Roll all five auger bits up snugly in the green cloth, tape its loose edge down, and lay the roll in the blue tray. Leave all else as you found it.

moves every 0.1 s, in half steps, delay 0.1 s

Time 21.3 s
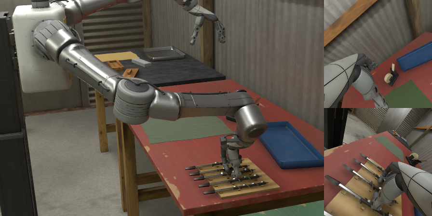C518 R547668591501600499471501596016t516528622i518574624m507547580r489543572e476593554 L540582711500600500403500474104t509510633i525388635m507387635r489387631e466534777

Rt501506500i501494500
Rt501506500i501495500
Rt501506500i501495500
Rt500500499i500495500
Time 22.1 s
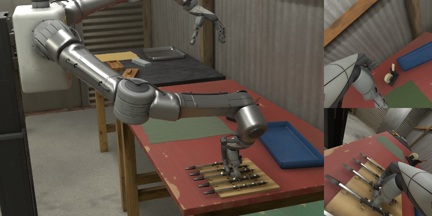C518 R547668591501600499471501596006t517533623i519564624m507547580r489543572e476593554 L540582711500600500403500474104t509510633i525388635m507387635r489387631e466534777

Rt503524490i504481488r500500497
R496502501t502523491i504481489m500500497r500500497
R496490501t502523491m500500497r500500497
R496478501t502522491m500500497r500500497
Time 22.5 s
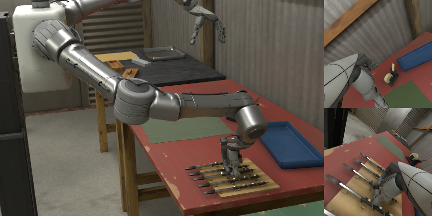C518 R547668591501600499471501596003t517536622i519563623m507547576r489544568e476593554 L540582711500600500403500474104t509510633i525388635m507387635r489387631e466534777

R498462501t502522491m500500497r500501497
R493452510500502500500t502522491m500500497r500501497
R487448531502512501500t502522491m500500497r500501497
R480456554502522499500t502522491m500500497r500501497e482480476
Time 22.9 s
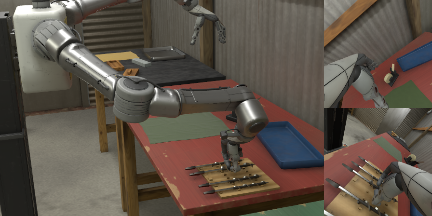C518 R547662591500600500472500596003t517536622i519563623m507547572r489544564e475590552 L540582711500600500403500474104t509510633i525388635m507387635r489387631e466534777

R474474574505530497500t502522491m500501497e476488474
R471490585505534497500t502522491r500501498
R469498589505536497500t502522491m500501499r500501499
R469498589506536495500t502522491m500501499
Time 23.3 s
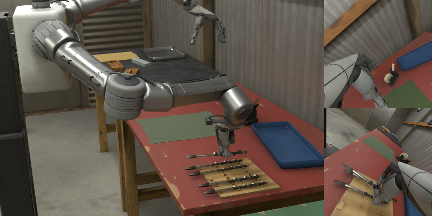C518 R542656605501600502491499600004t517536622i519563623m507548568r489545561e469587546 L540582711500600500403500474104t509510633i525388635m507387635r489387631e466534777

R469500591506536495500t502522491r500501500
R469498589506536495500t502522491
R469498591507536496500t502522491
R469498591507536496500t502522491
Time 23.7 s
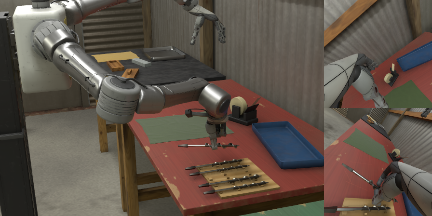C518 R537656624504600503518496598004t517536622i519563623m507549567r489547560e466588544 L540582711500600500403500474104t509510633i525388635m507387635r489387631e466534777

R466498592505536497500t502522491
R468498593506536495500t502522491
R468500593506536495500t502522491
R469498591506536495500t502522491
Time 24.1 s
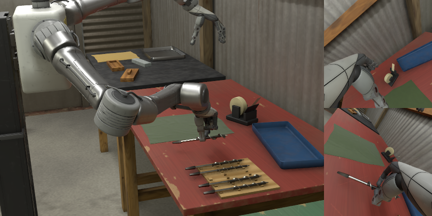C518 R531656643507600506542492590004t517536622i519563623m507549567r489547560e464600548 L540582711500600500403500474104t509510633i525388635m507387635r489387631e466534777

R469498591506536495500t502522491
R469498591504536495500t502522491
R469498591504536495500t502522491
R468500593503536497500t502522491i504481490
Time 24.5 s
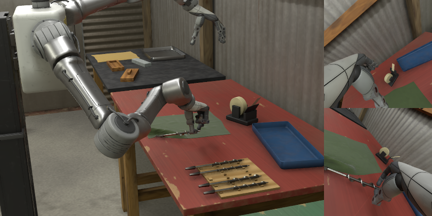C518 R525656662511599507564488576002t518538622i519562623m507549567r489547560e461622563 L540582711500600500403500474104t509510633i525388635m507387635r489387631e466534777

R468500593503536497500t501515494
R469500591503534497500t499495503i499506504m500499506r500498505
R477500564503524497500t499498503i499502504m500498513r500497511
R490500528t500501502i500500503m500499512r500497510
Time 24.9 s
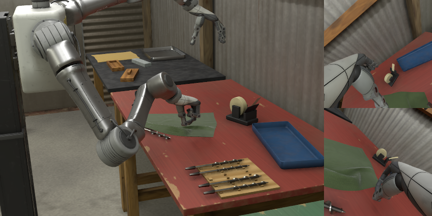C518 R519656680515599507581484556000t519545620i520556621m507548568r489546561e458639586 L540582711500600500403500474104t509510633i525388635m507387635r489387631e466534777

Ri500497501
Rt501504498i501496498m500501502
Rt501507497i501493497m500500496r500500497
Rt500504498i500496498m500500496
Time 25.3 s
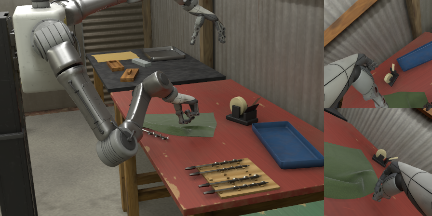C518 R518656684516599507584483552000t519544623i519558624m507547580r489543571e457641591 L540582711500600500403500474104t509510633i525388635m507387635r489387631e466534777

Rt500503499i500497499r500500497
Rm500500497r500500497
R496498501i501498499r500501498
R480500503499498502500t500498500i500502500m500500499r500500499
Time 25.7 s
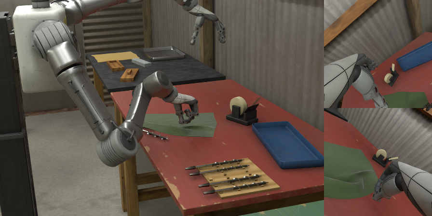C518 R518656684516599507583483552000t519545622i519557624m507547576r489543567e458641591 L540582711500600500403500474104t509510633i525388635m507387635r489387631e466534777

R460502507496494505500t498489500i499511500m500500502r500500503
R438506511496490507500t497483501i498516500r500500505
R421508514495488509500t498485500i498515500m500500502
R412508516495486511500m499500504
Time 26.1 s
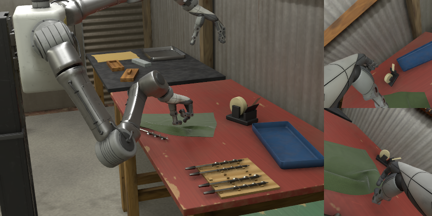C518 R511657685512599506582487556005t517536622i519567624m507547576r489543569e456642591 L540582711500600500403500474104t509510633i525388635m507387635r489387631e466534777

R410508515493486510500i499503500r500500501
R414508514493486510500i499500500e489508509
R423508515495488511500i500499500m500500501e493506510
R440506512495490509500
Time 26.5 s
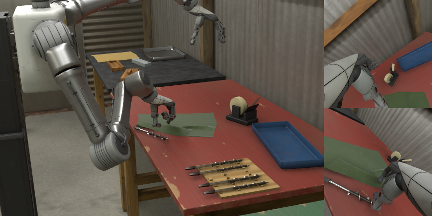C518 R492659688505600502576495564018t516527622i517575624m506547580r489544571e451645592 L540582711500600500403500474104t509510633i525388635m507387635r489387631e466534777

R456504508496492507500
R476500503
hold
hold
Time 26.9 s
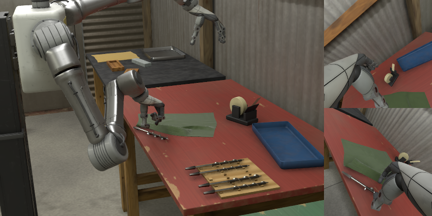C518 R482660690500600499573500568017t516527622i517574624m506547580r489544571e450646594 L540582711500600500403500474104t509510633i525388635m507387635r489387631e466534777

hold
hold
hold
R498500499
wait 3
R500514500500498500500
R503530503
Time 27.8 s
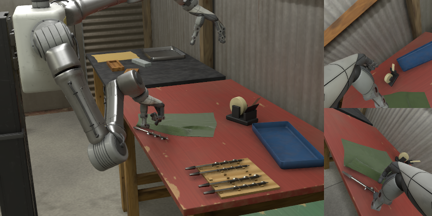C518 R482660690500600500573500568017t516527622i517574624m506547580r489544571e450646594 L540582711500600500403500474104t509510633i525388635m507387635r489387631e466534777

R502536501500498500500
R500532500
R500528500
R498524499
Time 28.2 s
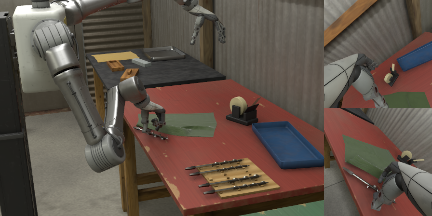C518 R483667690500600499572501570017t516527622i517574624m506547580r489544571e447646592 L540582711500600500403500474104t509510633i525388635m507387635r489387631e466534777

R496514499
hold
R498500499500498500500
hold
